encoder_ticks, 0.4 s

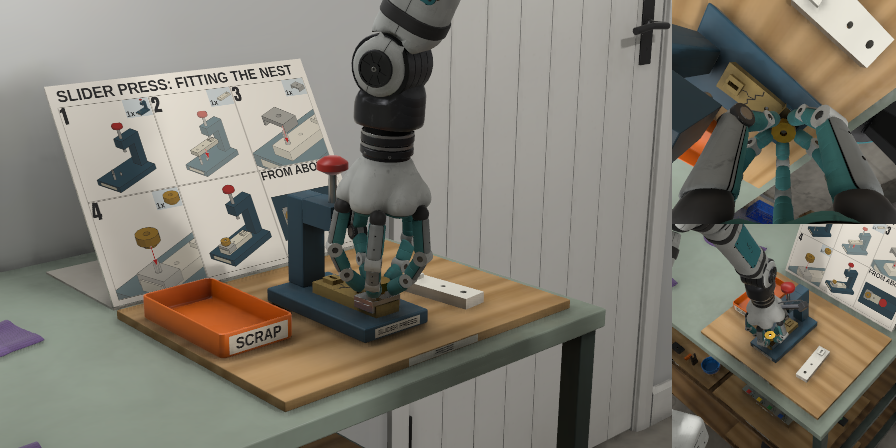R joints 9 44 108 -2 23 -149, 571 -83 71, 7 -3 -100, -78 62 -8, 26, tips 0 -22 146, 21 -7 146, 12 17 145, -14 16 146, -20 -7 146. Torso joints 749. Base. Camera 121 996 475, 41 -87 -28, -91 -42 -1
2149,2550,3277,2022,2313,358,26,0,-22,146,21,-7,146,12,17,145,-14,16,146,-20,-7,146,749,0,0,2048

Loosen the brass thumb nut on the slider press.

2146,2543,3296,2008,2284,377,34,0,-25,144,24,-9,145,14,20,145,-16,19,145,-23,-8,145,748,0,0,2048
